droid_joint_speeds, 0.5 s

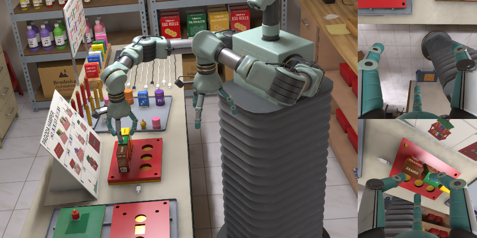R joints 97 24 -95 70 -119 109 -47, 607 -160 163, 1 -1 -100, -54 -84 0, 57, tips 0 -36 146, 32 18 146, -32 18 147. L joints 115 37 -84 108 -111 130 -62, 422 164 329, 0 0 -100, 0 -100 0, 142, tips 0 82 147, 71 -41 147, -71 -41 147. Torso joints 374. Base. Camera 1207 1391 1124, -42 -77 -49, -85 52 -8

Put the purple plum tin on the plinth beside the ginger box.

[0.03, 0.74, 0.02, 0.91, -0.04, 0.01, 0.33, 0.60, 0.000, 0.000, 0.000, 0.000, 0.000, 0.000, 0.000, 0.000, 0.000, 0.00, 0.00, 0.00, -0.01, 0.00, 0.00, -0.01, 0.00, 0.000, 0.000, 0.000, 0.000, 0.000, 0.000, 0.000, 0.000, 0.000, -0.002, 0.000, 0.000, 0.000]
